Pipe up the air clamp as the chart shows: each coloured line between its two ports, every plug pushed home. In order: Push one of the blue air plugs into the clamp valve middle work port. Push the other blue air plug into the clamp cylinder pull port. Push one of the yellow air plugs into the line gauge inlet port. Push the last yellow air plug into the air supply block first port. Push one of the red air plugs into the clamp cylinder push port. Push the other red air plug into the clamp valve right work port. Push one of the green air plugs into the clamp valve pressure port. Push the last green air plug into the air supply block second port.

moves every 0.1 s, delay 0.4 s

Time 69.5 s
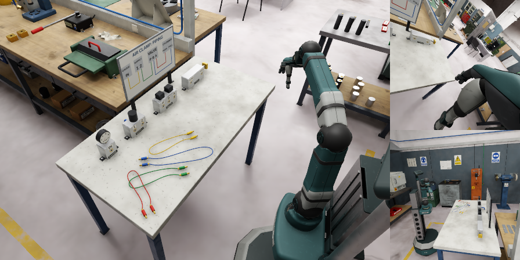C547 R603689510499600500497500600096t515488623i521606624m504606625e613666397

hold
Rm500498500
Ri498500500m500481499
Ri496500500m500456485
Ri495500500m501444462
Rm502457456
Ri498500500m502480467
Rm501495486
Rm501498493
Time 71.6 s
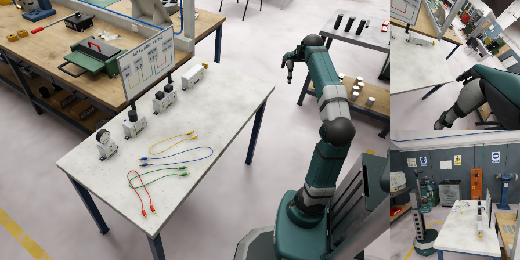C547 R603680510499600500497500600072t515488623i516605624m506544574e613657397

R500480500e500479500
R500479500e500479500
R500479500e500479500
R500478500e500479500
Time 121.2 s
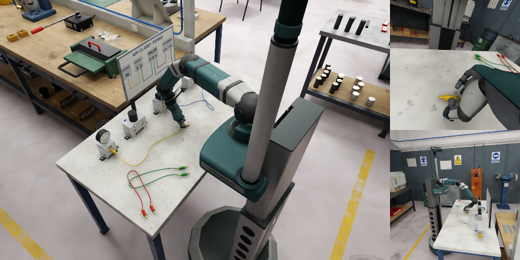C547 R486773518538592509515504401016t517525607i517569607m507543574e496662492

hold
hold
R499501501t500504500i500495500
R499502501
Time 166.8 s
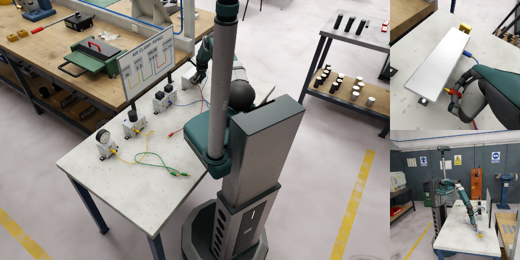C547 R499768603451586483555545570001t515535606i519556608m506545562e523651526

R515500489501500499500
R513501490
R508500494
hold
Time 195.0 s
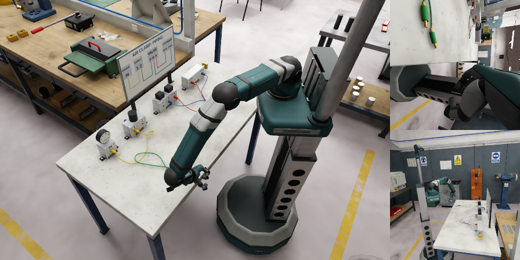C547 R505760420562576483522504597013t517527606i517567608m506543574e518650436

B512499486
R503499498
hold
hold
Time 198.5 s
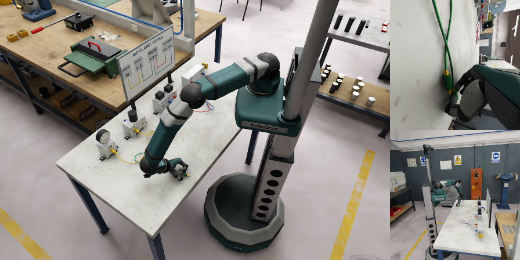C547 R488777436560576477532503595003t518533606i518557607m506543573e498664447

R500500501t500506497i501494497m500500499
R500498501t500499500i499500500m500500502
Rt500497500i498502500
Rt500495500i499504499
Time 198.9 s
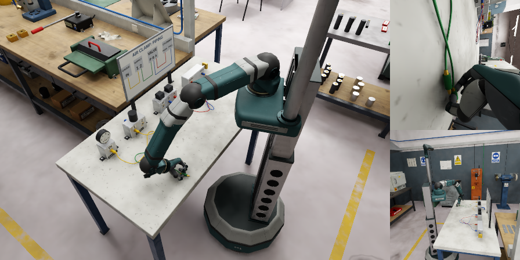C547 R488777436560577477532503595002t518533606i518558608m506543569e498664447

R499495500t499493500i499508499m500500502
R497487501500501500500t499496500i499507500m500500502
R495481502m500500502
R495479503m500500502
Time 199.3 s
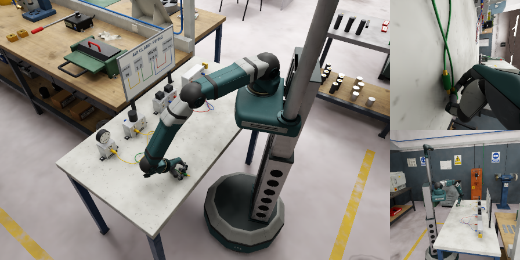C547 R488777436560576477533503595004t518532606i518559608m507543570e498663448

R494480502499501500500m500500502
R494480502
R496484501
R499492501
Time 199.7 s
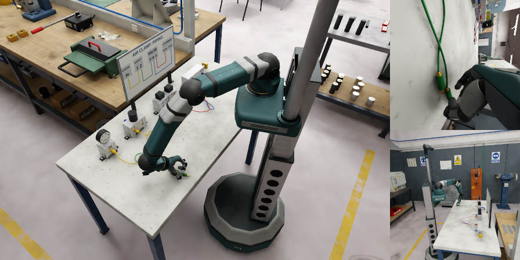C547 R486771437560576476534504594013t517527606i517566608m507543572e497657449

hold
hold
hold
hold
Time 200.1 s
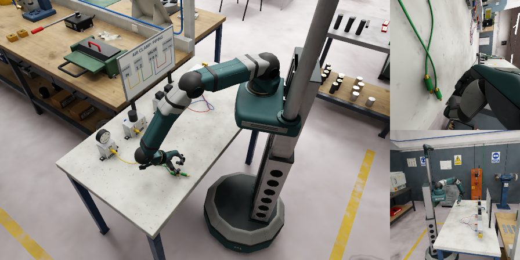C547 R484764437559576475534504594013t517527606i517567608m507543574e497652450

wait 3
R506510498501499500500
R510521496501498500500
R508525496
R504523498
R502519499
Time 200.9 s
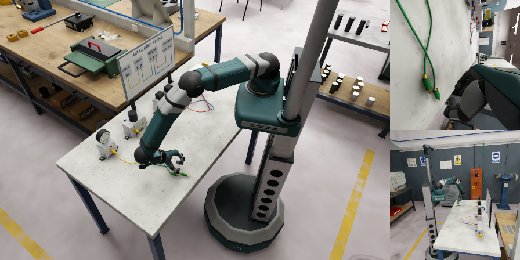C547 R485764437560576475534504594013t517527606i517567608m507543574e497653449

R501513500500500500500
R500507500
hold
hold
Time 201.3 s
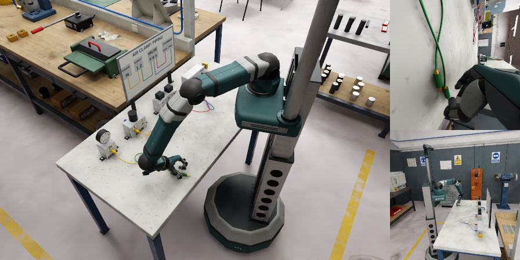C547 R488774436560576477532503595013t517527606i517567608m507543574e498662447

hold
R500501500t501505500i501495500
R500502501
R500502501
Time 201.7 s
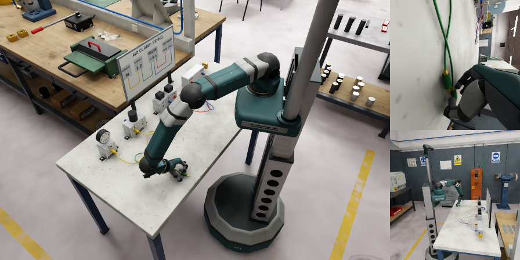C547 R488777436560576477532503595013t517527606i517567608m507543574e498664447

Ri500495500
Rt500501500i500495500
Rt499498500
Rt500496500i501495500
Rt500503498i500497498
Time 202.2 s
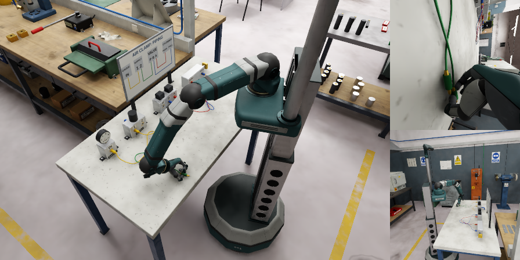C547 R488777436560576477533503595006t518531606i518562608m507543574e498664448

Rt501513495i502490494m500500498
Rt502521490i503485489m500500497
R500500500t502516493i503487492m500500497
Rt502516492i503486491m500500497
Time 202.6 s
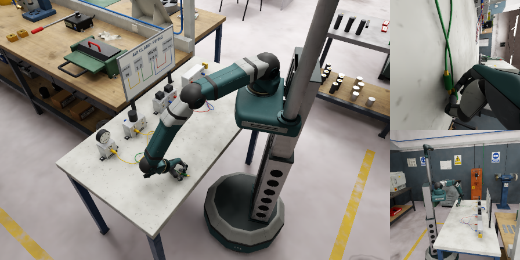C547 R488777436560576477533503595006t518529606i519557608m507543574e498664448

Rt501512494i502488493
R500499500t500504498i501495498m500500501
R500498501t500498500i500501500
Rt500496500i500503500
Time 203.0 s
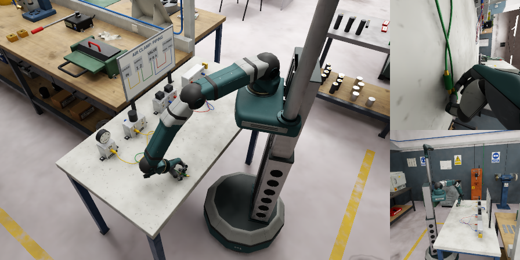C547 R488777436560576477532503595002t518533606i518557608m507543571e498664447

R500498500t500494500i500505499
R498491501t499493501i499508499m500500502
R496484501500501500500t500498500
R494480502i499504500m500500502
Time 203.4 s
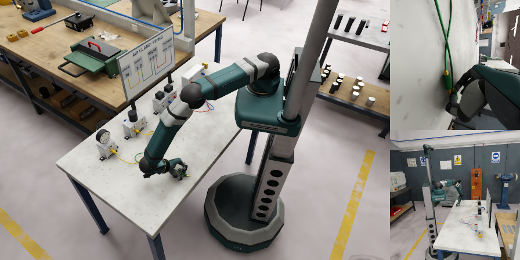C547 R487777436560576477533503594003t518532606i518558608m507543571e498664448

R495480502
R495480502499501500500
R495481502
R497488501
